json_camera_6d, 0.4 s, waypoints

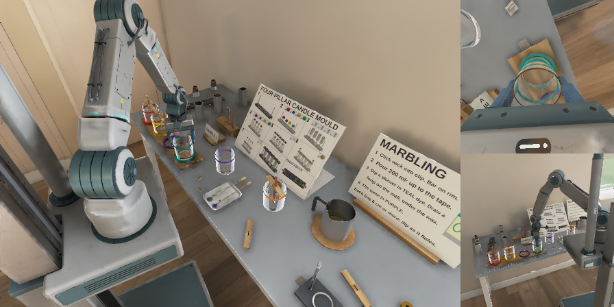R -201 -46 1131, 3 76 65, -97 17 -15, 79. Base. Camera 784, -2 -76 -65
{"arm": {"position": [-0.201, -0.046, 1.131], "rotation": [0.224, 0.625, -0.748, -0.974, 0.168, -0.151], "gripper": 0.079}, "base": [0.000, 0.000, 0.000]}

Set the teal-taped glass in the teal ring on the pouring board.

{"arm": {"position": [-0.201, -0.043, 1.134], "rotation": [0.224, 0.625, -0.747, -0.974, 0.168, -0.152], "gripper": 0.073}, "base": [0.000, 0.000, 0.000]}
